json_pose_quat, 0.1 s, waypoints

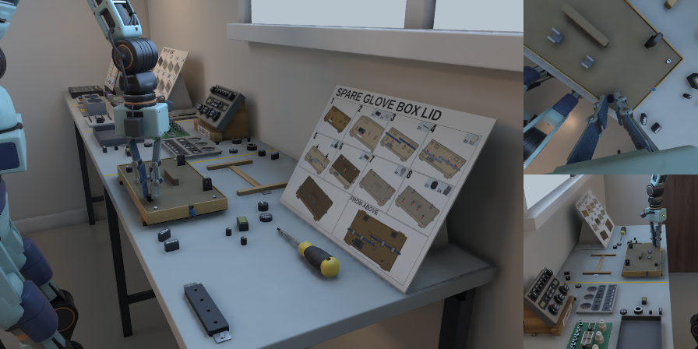R 330 -227 66, 0 0 -100, 81 -59 0, 15. Base. Camera 143 -1171 422, 41 85 -33, 90 -44 -1
{"arm": {"position": [0.330, -0.227, 0.066], "rotation": [0.001, 0.892, 0.451, 0.001], "gripper": 0.015}, "base": [0.000, 0.000, 0.000]}

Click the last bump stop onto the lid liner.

{"arm": {"position": [0.330, -0.226, 0.061], "rotation": [-0.001, 0.936, 0.353, -0.002], "gripper": 0.000}}
